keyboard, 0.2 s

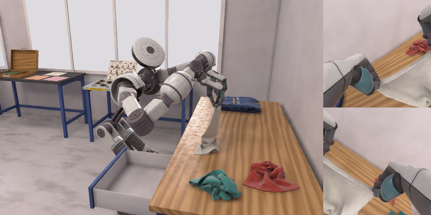R 320 474 1517, 9 100 -2, 96 -9 -25, 0, tips 20 51 153, 31 60 154, 6 64 154. L 384 474 1746, 9 100 -3, -96 9 28, 0, tips 20 -53 151, 26 -65 153, 4 -68 154. Base. Camera 1587, 0 31 95, 100 0 0

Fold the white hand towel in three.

R> d13 r22 w4 l2 L> d13 r22 w6 q1 l1
